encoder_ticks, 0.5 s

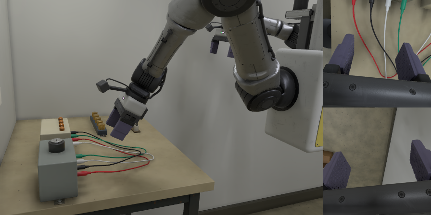R joints 115 8 -84 78 -69 96 -32, 504 59 358, 7 12 -99, 96 27 9, 94. L joints 36 144 -72 137 -112 45 -68, 144 620 156, 12 48 -87, 99 -3 12, 66. Torso joints 221. Base. Camera -586 781 405, 90 -36 -24, -36 -93 5
3359,2137,1088,2933,1267,3140,1679,94,2461,3687,1226,3612,776,2559,1273,66,221,0,0,2048

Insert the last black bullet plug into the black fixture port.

3359,2137,1088,2934,1267,3140,1680,94,2535,3691,1232,3663,704,2645,1320,66,221,0,0,2048
